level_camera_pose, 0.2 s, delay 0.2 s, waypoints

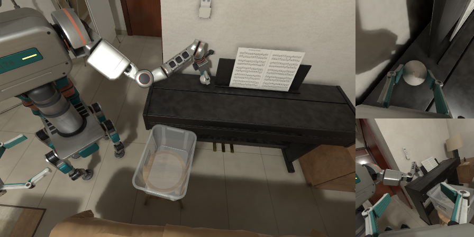R -449 530 227, 66 7 74, 73 18 -67, 144. L 214 768 887, 34 93 14, 37 0 -93, 70. Camera 1562, 3 82 58, 100 -3 0
R388632307566507574573518433144 L553692472534593514537500407070

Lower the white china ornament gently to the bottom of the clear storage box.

L553691472534593513537500407056
